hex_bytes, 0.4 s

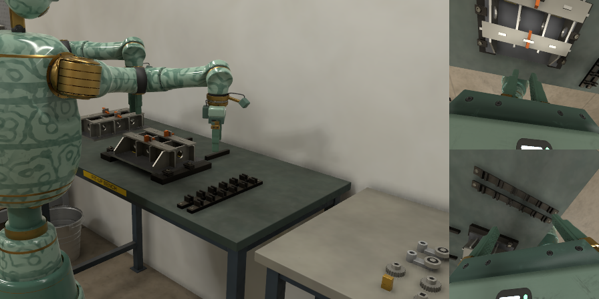R -10 462 1442, 0 100 0, -6 0 -100, 110. L -304 426 1677, 0 100 -1, 73 0 -68, 24. Base. Camera 650, 1 32 95, 100 -3 0

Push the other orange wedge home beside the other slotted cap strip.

done
